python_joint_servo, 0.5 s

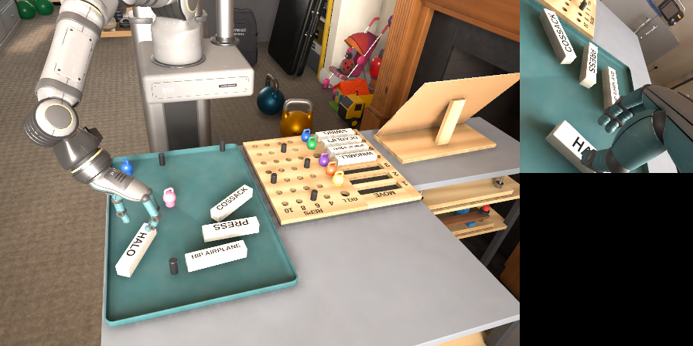R joints 34 68 14 57 29 59 -107, 571 -143 70, 1 0 -100, 48 88 0, 33, tips 13 17 104, 17 62 106, 4 62 106. Torso joints 515. Base. Camera 1096 -95 548, -76 26 -60, 29 96 5
arm.servo_j([0.599, 1.189, 0.239, 1.000, 0.508, 1.024, -1.859])
arm.gripper.move(0.033)
arm.move_thumb(0.013, 0.017, 0.104)
arm.move_index(0.017, 0.062, 0.106)
arm.move_middle(0.004, 0.062, 0.106)
torso.move(0.515)
base.move(0.000, 0.000, 0.000)

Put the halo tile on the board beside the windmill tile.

arm.servo_j([0.590, 1.236, 0.232, 0.964, 0.502, 1.020, -1.859])
arm.move_thumb(0.013, 0.016, 0.104)
arm.move_middle(0.004, 0.063, 0.106)
